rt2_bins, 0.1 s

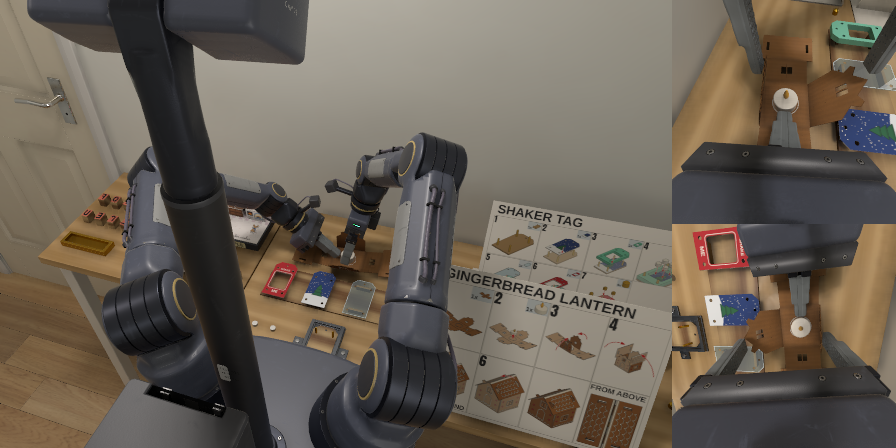R 547 13 81, -12 20 -97, 99 6 -11, 110. L 569 62 17, 4 -75 -66, -100 -5 -1, 0. Base. Camera -309 -215 974, 70 22 -68, 30 -95 0

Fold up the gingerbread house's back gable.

0 123 127 124 133 119 128 1 128 128 128 128 128 128 255 128 128 128
